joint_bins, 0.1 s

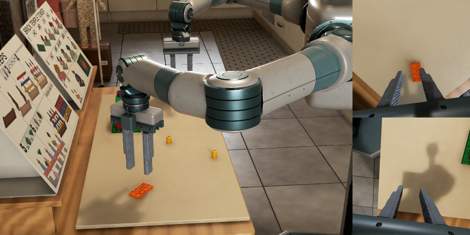R joints 95 49 -98 117 91 -85 -33, 534 -242 83, 0 0 -100, 98 19 0, 43. L joints 95 60 -98 110 -89 85 -62, 560 356 76, 0 -1 -100, -92 38 -1, 43. Torso joints 634. Base. Camera 289 1445 711, 14 -90 -41, -99 -15 -2

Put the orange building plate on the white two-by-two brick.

128 128 128 128 128 128 128 86 126 129 128 128 127 127 127 86 128 128 128 128
